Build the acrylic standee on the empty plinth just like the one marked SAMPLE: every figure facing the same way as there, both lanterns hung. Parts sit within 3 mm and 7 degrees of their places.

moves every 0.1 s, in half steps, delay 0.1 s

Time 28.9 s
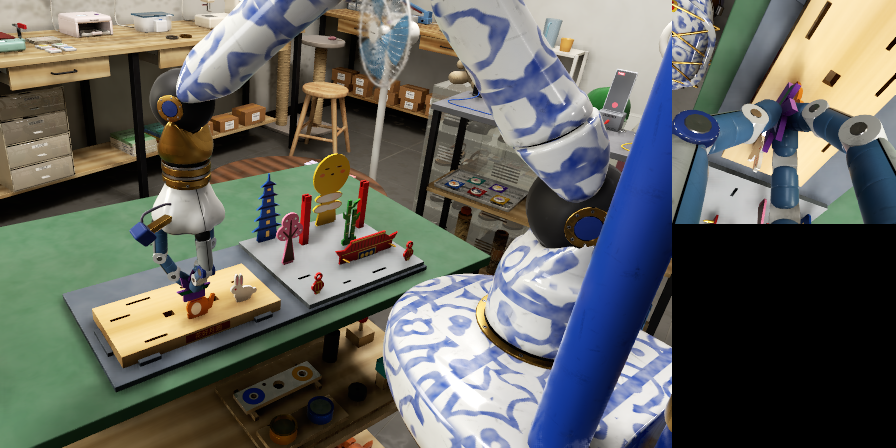C527 R460610411501600500437501578000t500490645i505504645m495504644e522497401

R464544472
R486540490
R496524500
hold
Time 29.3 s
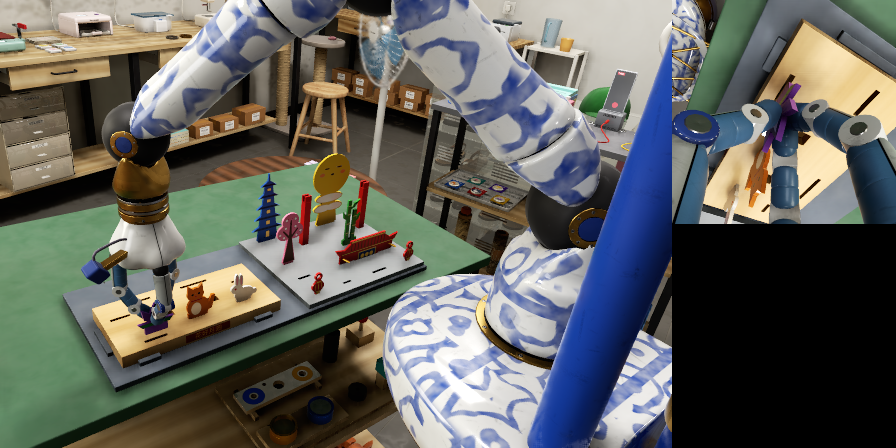C527 R451618404501600500437501578000t500490645i505504645m495504644e513505398

hold
R502498502500500502500
hold
hold
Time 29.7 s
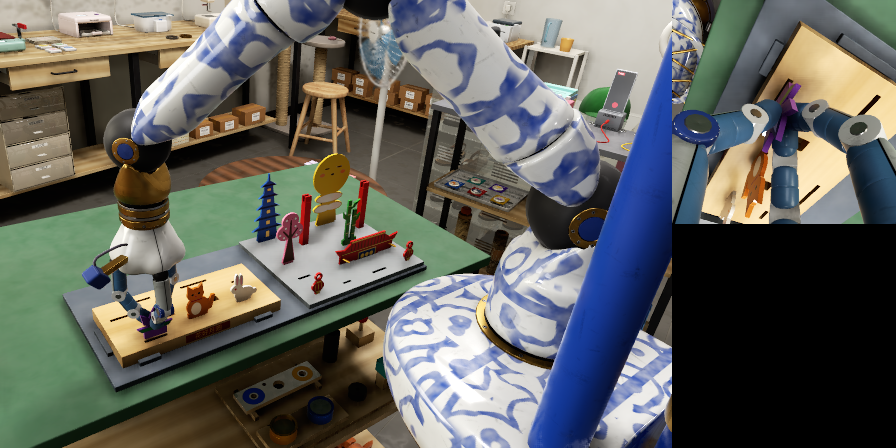C527 R450619404500600500437500578000t500490645i505504645m495504644e513505398

hold
R500502502
R502506502
R502510500
R500512500
